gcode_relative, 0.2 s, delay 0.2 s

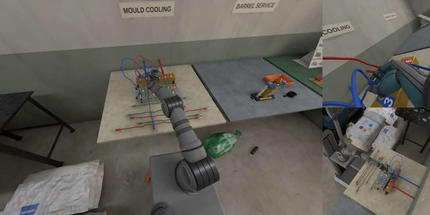R 804 99 163, 89 42 -17, 43 -90 2, 8, tips 11 26 104, 20 46 104, 4 46 104. Base. Head -9 52. Camera 13 146 675, 62 -9 -78, -15 -99 0

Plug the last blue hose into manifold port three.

G91 G1 X-0.2 Y0.0 Z-4.8 A0.0 B0.0 C0.0 S0.0
